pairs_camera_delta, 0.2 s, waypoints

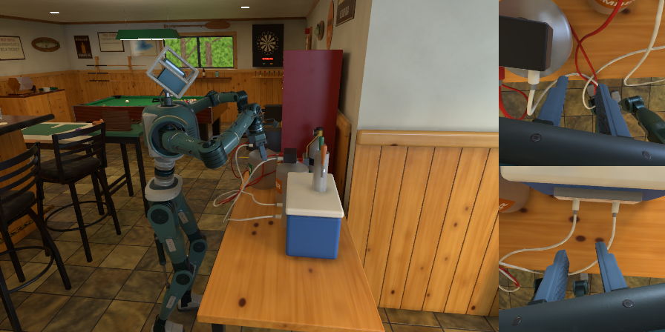R 62 -41 1339, 26 89 38, 15 36 -92, 33. L 0 -189 1744, 23 94 26, -36 33 -87, 33. Base. Camera 1605, -1 -93 -36

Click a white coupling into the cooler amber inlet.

R: position x=+0 y=+0 z=+0 rotation rx=+0.0 ry=+0.0 rz=-0.1 | L: position x=+0 y=+0 z=+0 rotation rx=+0.0 ry=+0.0 rz=-0.1 | base forward=-51 left=+14 turn_left=+0.0
